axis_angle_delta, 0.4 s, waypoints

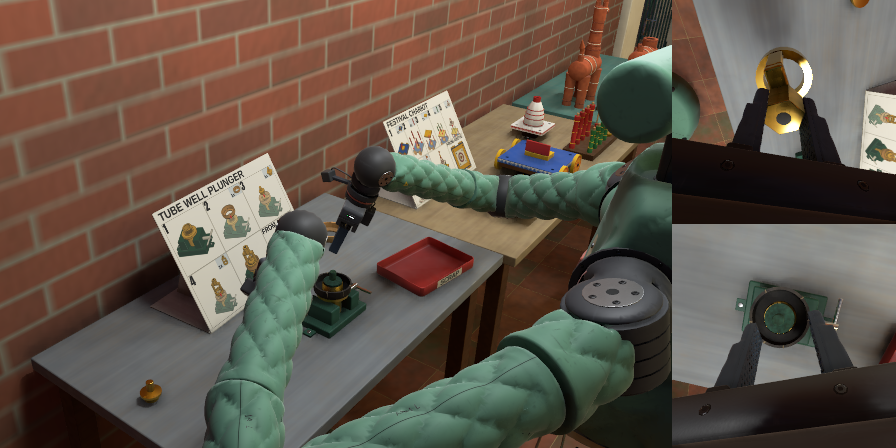R 688 -160 201, 36 7 -93, 25 -97 2, 45. L 629 230 241, 30 0 -95, 84 -48 27, 29. Camera 80 1105 1008, 38 -79 -48, -89 -45 2

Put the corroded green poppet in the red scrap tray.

right position: 0.3 1.5 -6.6; rotation: 0.06 0.62 -0.78 6.6
left position: 0.0 -0.1 0.2; rotation: 0.30 -0.95 -0.06 0.4; gripper: 0.0
